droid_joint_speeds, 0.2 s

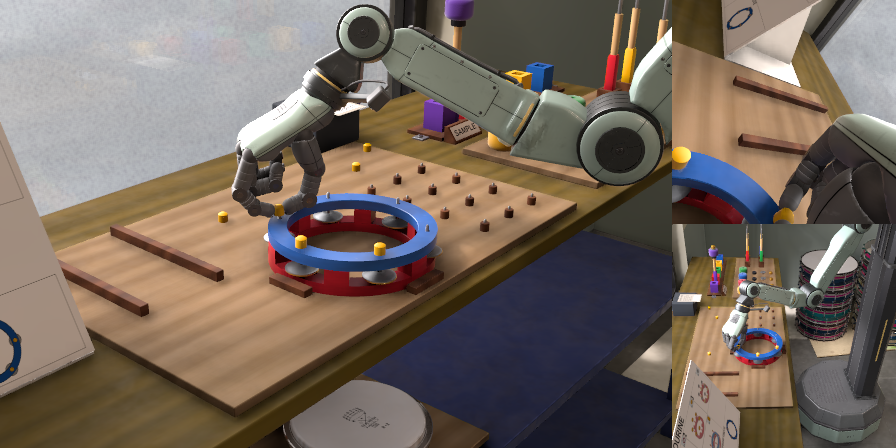R joints -23 27 88 17 -82 -27, 640 317 843, 0 0 -100, 62 79 0, 2, tips 22 40 129, 24 68 131, 8 53 82, -14 50 73. Torso joints 595. Camera -97 1175 1320, 55 -74 -40, -80 -60 1

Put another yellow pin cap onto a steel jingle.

[0.00, -0.01, -0.02, 0.00, 0.02, -0.01, 1.00, 0.000, 0.000, 0.000, 0.000, 0.000, 0.000, 0.000, 0.000, 0.000, 0.000, 0.000, 0.000, 0.000]
